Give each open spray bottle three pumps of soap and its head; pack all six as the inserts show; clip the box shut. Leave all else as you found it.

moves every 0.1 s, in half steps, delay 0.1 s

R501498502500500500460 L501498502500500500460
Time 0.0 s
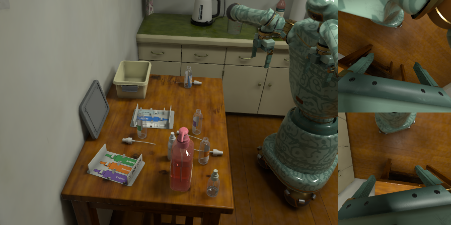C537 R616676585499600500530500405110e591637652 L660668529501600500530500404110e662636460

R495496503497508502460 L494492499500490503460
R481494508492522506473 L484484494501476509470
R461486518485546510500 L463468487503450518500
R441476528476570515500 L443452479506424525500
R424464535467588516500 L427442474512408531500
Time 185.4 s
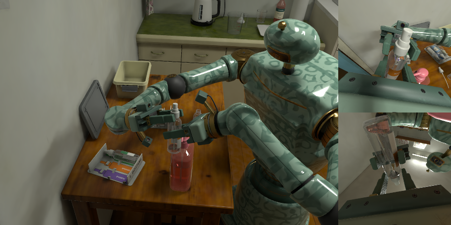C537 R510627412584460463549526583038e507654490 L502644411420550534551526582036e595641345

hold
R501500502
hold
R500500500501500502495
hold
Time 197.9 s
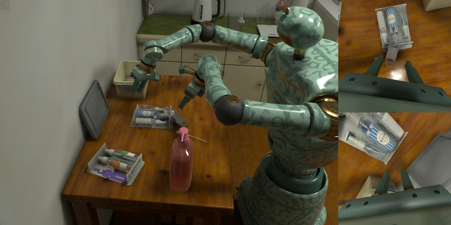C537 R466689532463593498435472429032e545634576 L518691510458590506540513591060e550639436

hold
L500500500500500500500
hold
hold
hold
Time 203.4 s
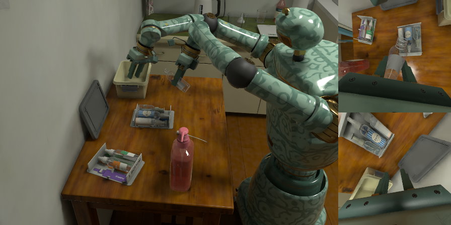C537 R464666527463593498436472428032e544623569 L508662506460590481533533588037e558616449

B513520509
B514522510
B515524512
B516527513
B517528513
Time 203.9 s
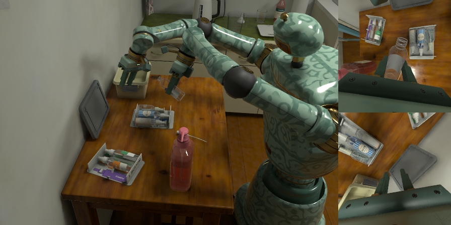C537 R457666509463593496438472426032e536623554 L502662489461590480530533590037e554616435

B518529513
B518530514
B518530514
B519530514
B519530514
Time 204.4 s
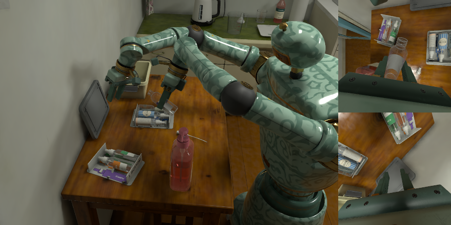C537 R449666483463593495442473423032e525622532 L495662466462590478525533591037e549616414

B518529513
B516527513
B515525512
B515524511
B514522510
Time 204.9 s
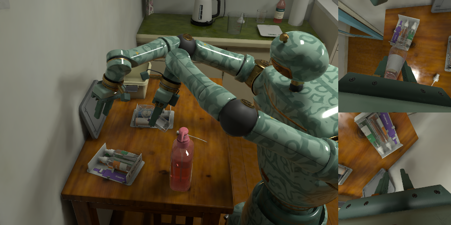C537 R442666458463593493446473420032e516622510 L489662442463590476521533592037e545616393

B512519509
B509516508
B508513506
B506509504
B504506503
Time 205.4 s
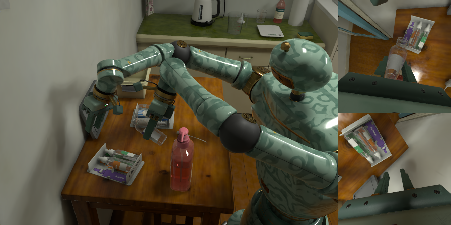C537 R438666441464593492448473419032e510622496 L485662427464590475518533593037e543616380

hold
hold
hold
hold
hold
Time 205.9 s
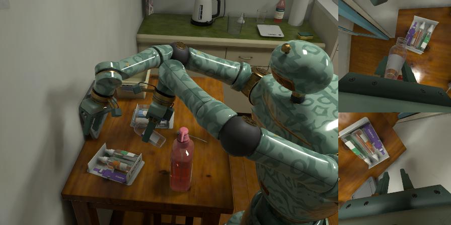C537 R438666439464593492449473419032e510622493 L485662425464590475517533593037e543616378

hold
hold
R516488498497510495469 L507502495503508498500
R535474494491522487500 L513506488508520494500
R566456489484542477500 L529508475517536490500
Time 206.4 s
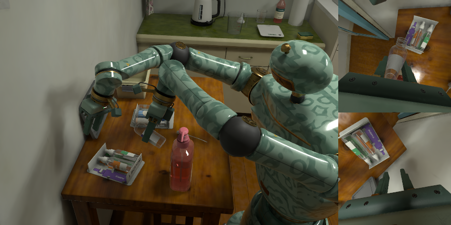C537 R439666439465593492447472420026e510622494 L485663425464590476520532593037e543616376

R591446486481556470500 L540508464527552486500
R610444485480564465500 L551502454532566487500
R620446483482568461500 L556498448537572490500
R626454484485570459500 L560498447541576495500
R630460483490570458500 L560504450542576500500
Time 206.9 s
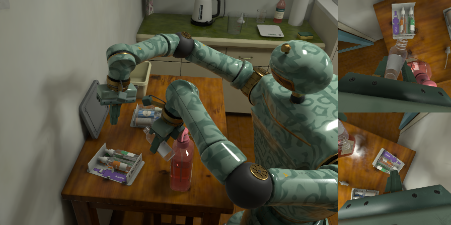C537 R462653435485598489410481460000e514614498 L495664415470594514563508577037e543624344

R632468482494570457500 L556520455542572507500
R633472483499572457500 L552536463544568513500
R635480482503574453500 L544554476542562514500
R633488483508574453500 L534562493538552515500
R617506488512568455500 L526554519528536512500
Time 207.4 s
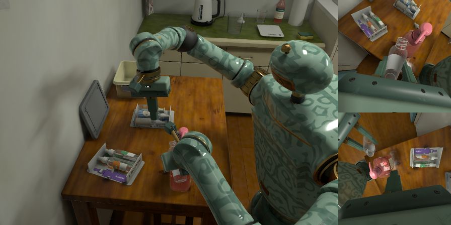C537 R499645430516598485407520530000e516613504 L510673405490576564598496520037e558654314

R596520490511558460500 L518538536519522509500
R563530495507540473500 L510518542
R532530497504520485500 L504504534
R513518498503508493500 L503498518501500502500
L502498506
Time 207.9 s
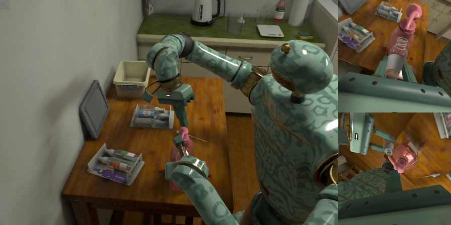C537 R516651429532593482430536562000e513619506 L513679412496568573600500506037e557661316

L503498500500500500500
hold
hold
hold
hold
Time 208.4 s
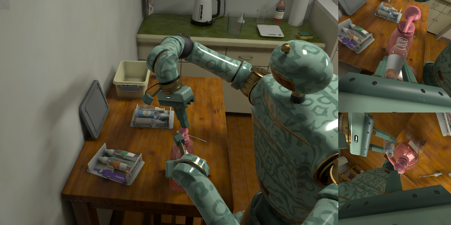C537 R517651429533593483432536563000e513620506 L514679413496567574600500506037e557661317

R502502499 L497500500
R502508499
R502526499 L497500500
R502540499 L500500500
R500540500
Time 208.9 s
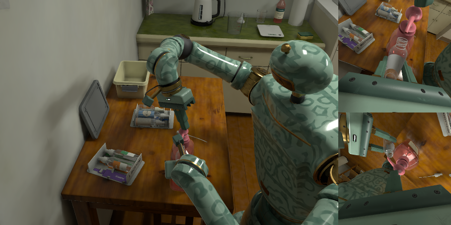C537 R517654428533593483432536563000e513621507 L513680413496567574600500506037e557661317

R500536500
R500530500
R500526500
R500524500
hold
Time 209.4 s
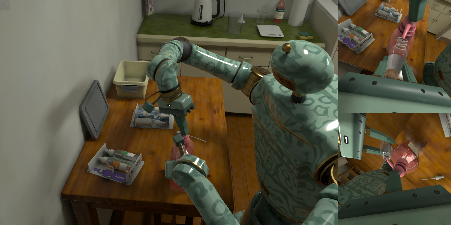C537 R517658428533593482432537563000e512624508 L513680413496567574600500506037e557662317

hold
hold
hold
L496498501
hold
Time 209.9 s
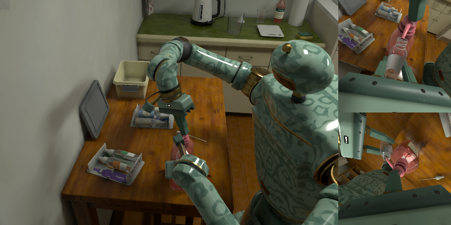C537 R517658428533593482432537563000e512624508 L513680413496567574600500506037e557662317

hold
hold
hold
R500498500
R500476500503498500500
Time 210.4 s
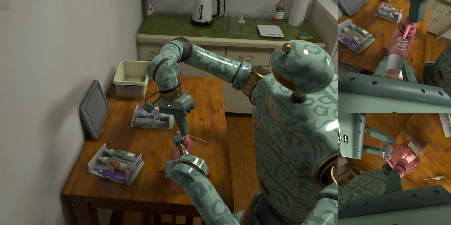C537 R517658428533593482432537563000e512624508 L513679413496567574600500506037e557661317

R500466500
R500474500
R500504500
R503532500
R503542500
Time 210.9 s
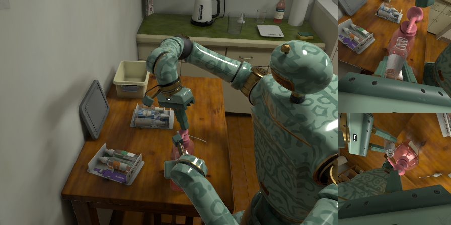C537 R516653428533593483431536563000e513621506 L513679413496567574600500506037e557661317

R501538502 L500502500
R500532500
R500528500
hold
R500520500
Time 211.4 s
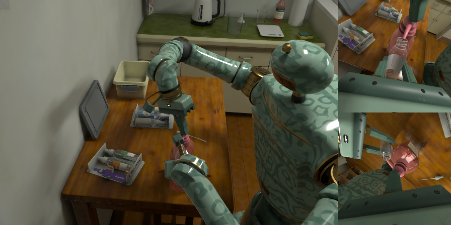C537 R517658428533593482431536563000e512624507 L513679413496567574600500506037e557661317

R500500500
R500478500
R500466500
R500472500
R502504499
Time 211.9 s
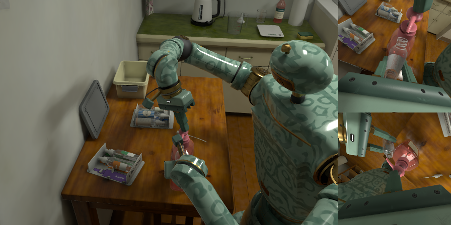C537 R516654428533593483431536563000e513622506 L513680413496567574600500506037e557662317

R503532500
R501542502
R501538502
R501532502
R501528502
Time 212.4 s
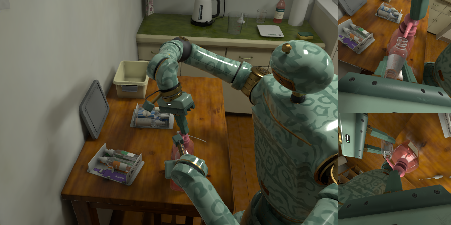C537 R517658428533593483431536563000e512624507 L513679413496567574600500506037e557661317

hold
R501520502
R501500502
R500476500
R500466500
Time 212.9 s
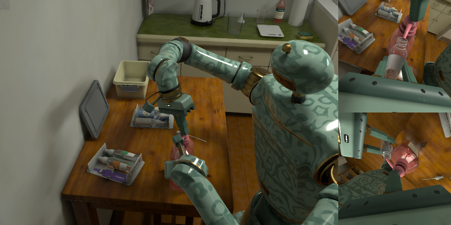C537 R517658428533593483431536563000e512624507 L513680413496567574600500506037e557662317

R500470500
R501480502
hold
hold
hold
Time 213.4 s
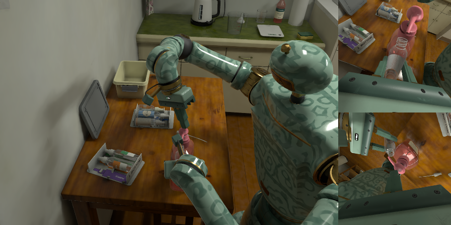C537 R517651428533593483431536563000e513620506 L513680413496567574600500506037e557661317

hold
hold
L503500500
hold
L503500500
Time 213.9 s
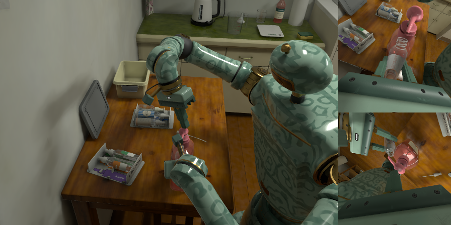C537 R517651428533593483431536563000e513620506 L513680413496567574600500506037e557661317

hold
hold
hold
R501492504502504499540 L501500494
R503488515504510499540 L500500490
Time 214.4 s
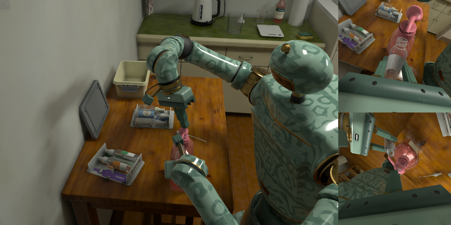C537 R517651428533593483431536563000e513620506 L513680413496567574600500506037e557662317

R505498541510526497527 L499498481
R506514570515540494500 L495496476502500499500
R503536594520552493500 L488490479506496498500
R505554607523556491500 L477482489509494496500
R508566610523556491500 L464472504514490492500
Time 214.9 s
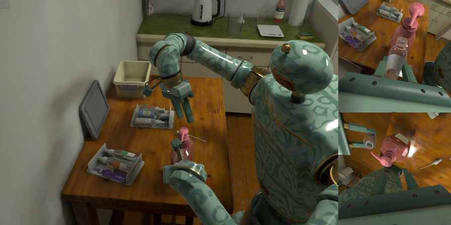C537 R517654442532593484452530582046e517622518 L512679408496566575600499507037e559662315

R506574609521552492500e555540594 L452468519519486489500
R506578604521550495500e561538585 L441472530523484488500
R508582600519548496500 L434482538525484487500
R506588594518548494500 L432498539525484487500
R505594590518546494500 L434514538525484487500
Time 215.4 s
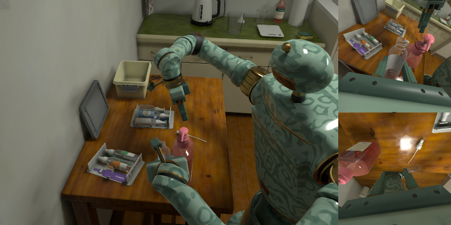C537 R518673469530594486498516599046e531634542 L498672413492553585598487517037e554664322

R504594581518544494500 L443522531523486488500
R506590570517540496500 L456524524520490490500
R506572553513532498500 L470522517514492492500
R503548532509520499500 L483516510509494496500
R502522513504510499500 L493508505
